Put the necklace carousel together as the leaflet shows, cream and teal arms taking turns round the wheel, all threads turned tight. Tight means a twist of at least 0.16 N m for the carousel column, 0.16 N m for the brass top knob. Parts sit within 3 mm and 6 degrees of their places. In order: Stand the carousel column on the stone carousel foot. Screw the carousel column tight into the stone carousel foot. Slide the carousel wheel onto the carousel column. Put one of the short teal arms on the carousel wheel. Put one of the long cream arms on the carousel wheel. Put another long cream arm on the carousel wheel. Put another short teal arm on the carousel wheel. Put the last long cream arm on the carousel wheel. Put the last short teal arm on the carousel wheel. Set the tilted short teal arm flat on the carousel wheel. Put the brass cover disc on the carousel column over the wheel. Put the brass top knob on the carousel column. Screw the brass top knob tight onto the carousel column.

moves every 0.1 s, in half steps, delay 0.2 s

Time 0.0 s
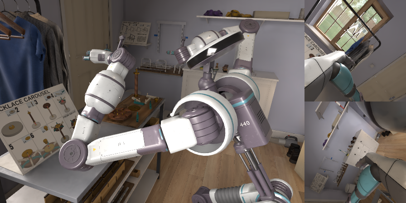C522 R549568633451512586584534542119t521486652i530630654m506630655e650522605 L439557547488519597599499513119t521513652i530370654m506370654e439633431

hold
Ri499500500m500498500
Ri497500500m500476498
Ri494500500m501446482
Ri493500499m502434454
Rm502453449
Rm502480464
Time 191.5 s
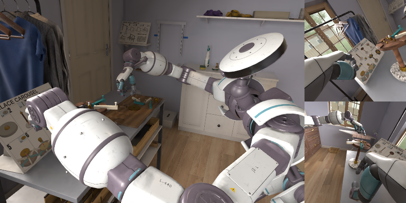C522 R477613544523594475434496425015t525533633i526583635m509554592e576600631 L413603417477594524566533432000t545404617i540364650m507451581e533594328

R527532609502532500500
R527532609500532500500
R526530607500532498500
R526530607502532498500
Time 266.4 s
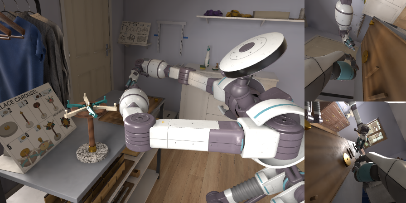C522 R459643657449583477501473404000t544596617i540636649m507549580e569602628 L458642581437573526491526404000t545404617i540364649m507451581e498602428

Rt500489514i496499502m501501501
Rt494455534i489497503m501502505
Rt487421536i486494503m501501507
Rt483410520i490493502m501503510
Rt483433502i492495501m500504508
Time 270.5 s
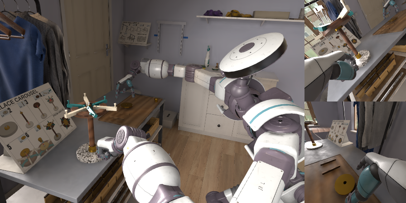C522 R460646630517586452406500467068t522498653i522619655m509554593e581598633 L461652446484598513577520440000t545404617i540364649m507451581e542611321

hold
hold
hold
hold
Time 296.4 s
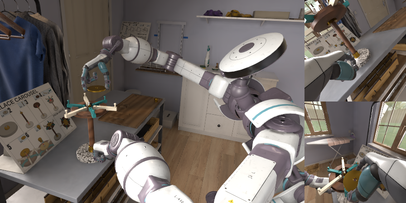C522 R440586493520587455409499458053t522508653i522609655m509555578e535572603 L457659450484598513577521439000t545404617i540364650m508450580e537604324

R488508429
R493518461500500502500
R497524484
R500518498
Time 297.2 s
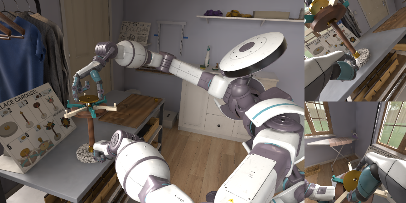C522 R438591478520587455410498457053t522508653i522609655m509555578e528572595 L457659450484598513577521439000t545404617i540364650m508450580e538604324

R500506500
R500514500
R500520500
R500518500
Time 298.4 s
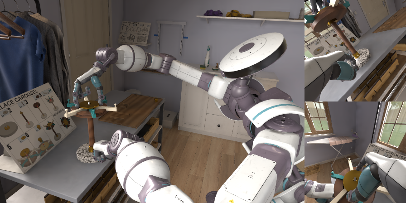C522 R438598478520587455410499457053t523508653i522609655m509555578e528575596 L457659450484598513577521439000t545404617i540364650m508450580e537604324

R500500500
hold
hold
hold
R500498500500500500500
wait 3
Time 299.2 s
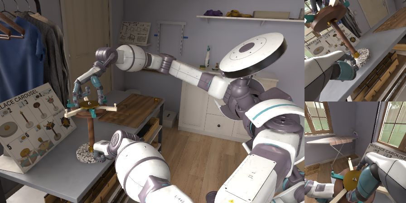C522 R438597478521587455410499457053t523508653i521609655m509555578e528575596 L457659450484598513577521439000t545404617i540364650m508450580e538604324

Rt500524498i502476499
R500500500t500511500i501489500
Rt501500500i501500500
Rt500499500i500501500
hold
Rt500499500i499500500
Rt500499500i500501500
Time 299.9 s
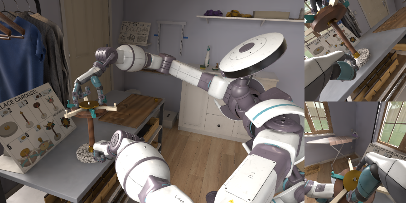C522 R438597478520587455410499457056t523506653i522611654m509555578e528575596 L457659450484598513577521439000t545404617i540364650m508450580e538604324

Rt500494500i501505500m500500502
Rt499492500i500508500m500499507
Rt499494500i500505500m500500507
Ri500501500m500500507
Rm500500507
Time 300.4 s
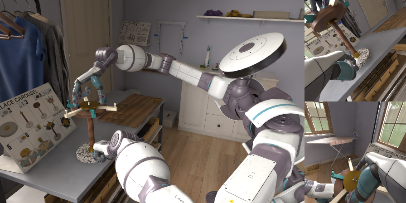C522 R438597478520587455410499457066t522500653i521618654m509555583e528575596 L457659450484598513577521439000t545404617i540364650m508450580e538604324

Rm500499506
Rm500500504
Rm500500502
hold
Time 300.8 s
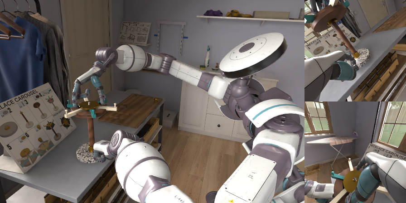C522 R438597478520587455410499457067t522498653i522617654m509554592e528575596 L457659450484598513577521439000t545404617i540364650m508450580e538604324

hold
R500490500
R500472500
R503458508
R511454518502504502500i500499500
R524472545504510501500t500504500i500495500e534480533 L500500500
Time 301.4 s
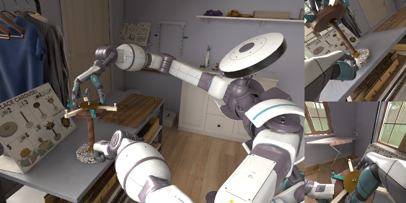C522 R438594478520587455410499457067t522498653i522617654m509554592e528573596 L457659450484598513577521439000t545404617i540364650m508450580e538604324

R537498573507514503500t500507500i500492500e559488559
R545520596507518503500t500510500i500490500e573500573
R548530605507520503500t500511500i500490500e582512577
R550528605509520503500t500511500i500490500e585510573
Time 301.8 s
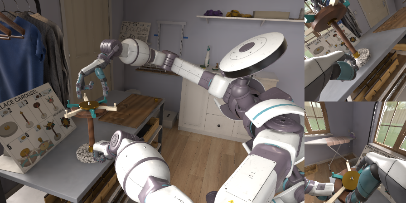C522 R443590488515589456407498464059t522503653i522611654m509554592e538571606 L457659450484598513577521439000t545404617i540364650m508450580e538604324

R550532603510520500500t500511500i500490500
R550530603510520500500t500510500i500495500
R550530603510520500500i500495500
R550530605510520500500t499502500i500496500e590522554
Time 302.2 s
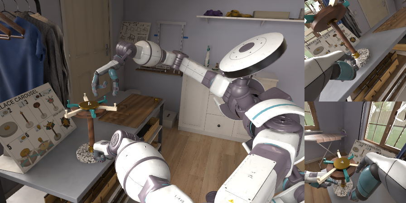C522 R453597510508591460402498478039t522517653i522598655m509554592e556575620 L457659450484598513577521439000t545404617i540364650m508450580e538604324

R550530603510520500500t500498500i499500500e589522548
R550532603510520498500t500505499i501494499m500500499e593524545
R548530603510518498500t500501500i500498500m500500501e588528538
R548532603510518498500t500504500i500496500m500500501e591530535
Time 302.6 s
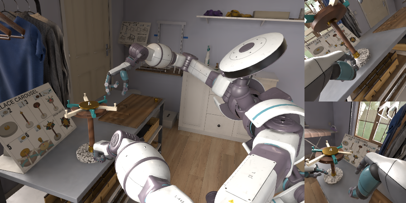C522 R463603531501594465400498493034t522520653i521595655m509554592e575579630 L457659450484598513577521439000t545404617i540364650m508450580e538604324

R548530603510520498500t500511499i501489499m500500497
R550532603510522498500t499500500i500501500m500501500
R550530603510520498500t500497500m500500501
R548532603510520498500
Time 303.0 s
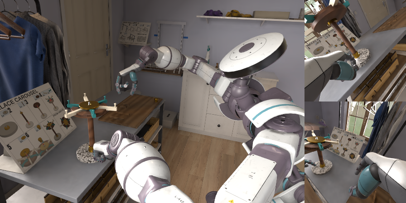C522 R473609553497596471400499507021t522529653i522586654m509554591e593586636 L457659450484598513577521439000t545404617i540364650m508450580e538604324

R546530604510520496500
R548532603511520496500t500499500
R548532603511520496500
R548532603510520496500
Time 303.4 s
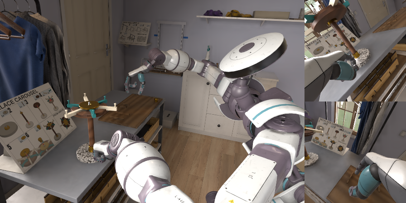C522 R483615574494597477402499521030t522523653i522593654m509554593e611593639 L457659450484598513577521439000t545404617i540364650m508450580e538604324

R548530603510520496500e575532499 Le500500500
R548530603510520496500
R548530603510522496500
R548532603509522494500
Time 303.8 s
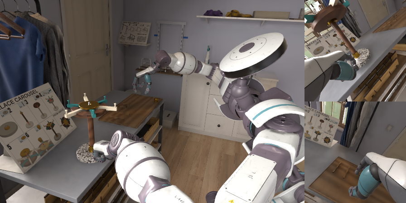C522 R493622595494599485406499534030t521523653i522593654m509554593e627599639 L457659450484598513577521439000t545404617i540364650m508450580e538604324

R548532603509520494500e559522490
R546530604510520496500e559520490
R546532604510520496500e557516488
R548532603509522494500e547516488
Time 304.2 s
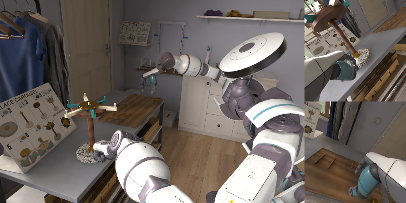C522 R503628617495599491412500548030t521523653i522593654m509554593e640603637 L457659450484598513577521439000t545404617i540364650m508450580e538604324

R546528604509522494500
R545534598507520495500
R541540588507516495500
R529542562505512495500e523508492
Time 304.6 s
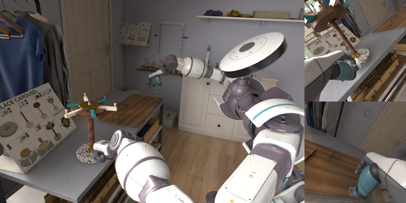C522 R513635638497600497420500560030t521523653i522593654m509554593e649605634 L457659450484598513577521439000t545404617i540364650m508450580e538604324

R514544532
R502534510502502500500
hold
hold
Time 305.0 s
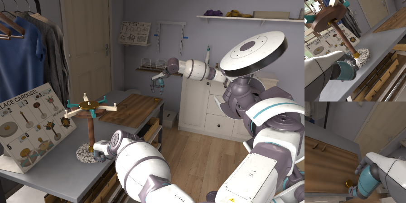C522 R518643649500600499424500566030t521523653i522593654m509554593e653606633 L457659450484598513577521439000t545404617i540364650m508450580e538603324

hold
hold
R498516498t500502500i500499500
R496532499t500503500i500498500m500500499
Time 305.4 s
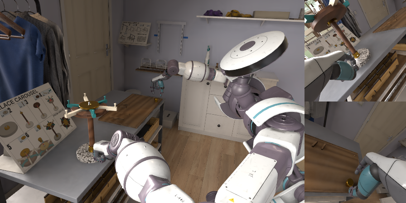C522 R518644649500600500425500566030t521523653i522593654m509554593e653606633 L457659450484598513577521439000t545404617i540364650m508450580e538603324

R496540499t500508499i500493499m500500497
R496536499t499500500i500501500m499500500
R498532498t500498500i500501500m500500501
R500526500e498506498
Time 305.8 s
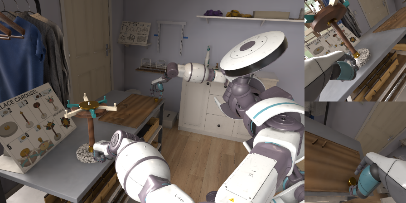C522 R517651649500600500425500566023t521528653i522589654m508554591e653605633 L457659450484598513577521439000t545404617i540364650m508450580e538603324

R500516500
R500506500
hold
Rt500501500
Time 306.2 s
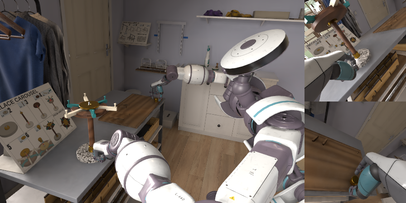C522 R517655649500600500425500566027t521525653i522591654m509554592e654606633 L457659450484598513577521439000t545404617i540364650m508450580e538602324

Rt500505500i500496500
Rt500508500i501493500
Rt500510501i501490501
Rt500510501i501490501
Rt500501500i500499500
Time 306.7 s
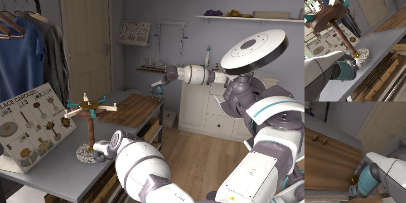C522 R517655649500600500425500566019t521531653i523586654m509554592e654606633 L457659450484598513577521439000t545404617i540364650m508450580e538602324

Rt501505498i501495498m500500498
Rt501510496i502489496m500499496
Rt501513496i502487496
Rt501516496i502485496m500500496
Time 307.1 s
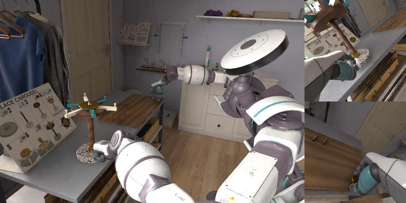C522 R517655649500600500425500566013t522534653i523582655m509554591e654606633 L457659450484598513577521439000t545404617i540364650m508450580e538602324

Rm500500496
Rm500500496
Rm500500496
hold
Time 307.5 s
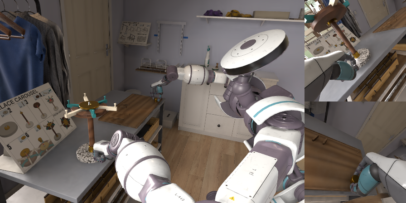C522 R517655649500600500425500566012t521536653i523582654m509554586e654606633 L457659450484598513577521439000t545404617i540364650m508450580e538602324

R500486500m500500496
R500466500
R497448492
R493440481500496500500m500501498e487496504
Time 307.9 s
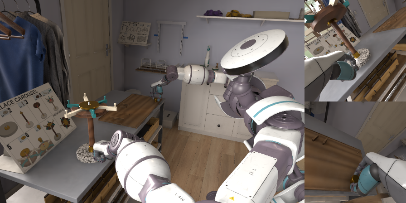C522 R517653649500600500425500566012t521536653i523582654m509554581e654606633 L457659450484598513577521439000t545404617i540364650m508450580e538602324

R483436462500492498500e477496508
R471434438500486498500e461496511
R462432417502480500500
R458432410502478500500
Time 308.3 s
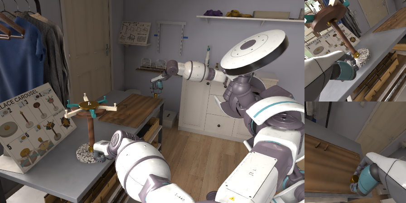C522 R515641644500600500422500563012t521536653i523582654m509555579e649605634 L457659450484598513577521439000t545404617i540364650m508450580e538602324

R458434408500478500500
R458432408498480500500e435480513
R460432407498480500500e431478512
R460432409500478500500e429474510
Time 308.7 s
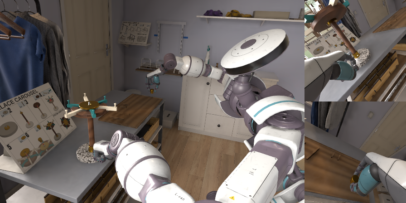C522 R507627626500600501414499551012t521536653i523582654m509555579e638600637 L457659450484598513577521439000t545404617i540364650m508450580e538602324

R458434410500478500500e426470508
R458432410500478500500
R460432409500478500500
R460432409500478500500
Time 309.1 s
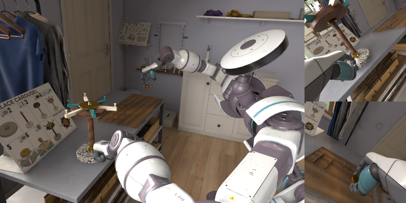C522 R498614607499600501407499537012t521536653i523582654m509555579e623595639 L457659450484598513577521439000t545404617i540364650m508450580e538602324

R458432408500480500500
R458434406498480500500
R457440404498478500500
R457444404500478500500
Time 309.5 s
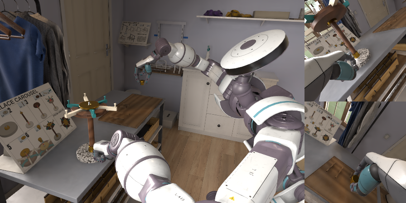C522 R490600589499600501403499523012t521536653i523582654m509555579e606586638 L457659450484598513577521439000t545404617i540364650m508450580e538602324

R455450402500478500500
R452454399500478500500
R454462396500478500500e414456470
R454466394498478502500e417456465
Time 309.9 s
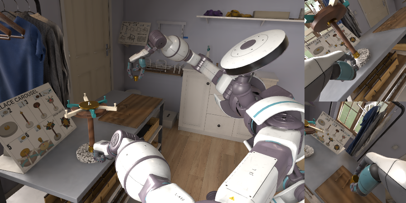C522 R481589569499600501400499508012t521536653i523582654m509555579e587578634 L457659450484598513577521439000t545404617i540364650m508450580e538602324

R453472392498478502500e419462463
R451480393498478502500e416466458
R451486393500478500500e415470454
R451490391500478500500e419470451
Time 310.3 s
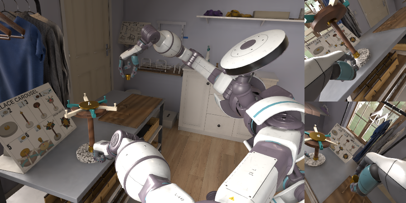C522 R471583547499600501400499492012t521536653i523582654m509555579e569569626 L457659450484598513577521439000t545404617i540364650m508450580e538602324

R451494391500478502500
R451496391498478502500
R451500391498478502500t503514496m500501500e423482440
R451500391498480502500e426482437
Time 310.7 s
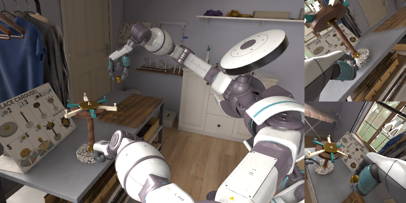C522 R461581525499600501403499477012t521536653i523582654m509555579e552564615 L457659450484598513577521439000t545404617i540364650m508450580e538602324

R451498391498480502500e428484433
R451498391498480502500e429486429
R451500391500478502500e431492427
R451500393500478502500e434490422
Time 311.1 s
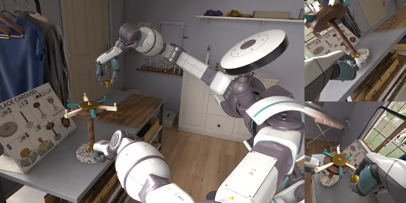C522 R450581503499600500407499463013t523536653i523582654m509556579e537560601 L457659450484598513577521439000t545404617i540364650m508450580e538602324

R455504404498482502500
R465506423498486502500
R477516451498490502500t500514496
R490524477
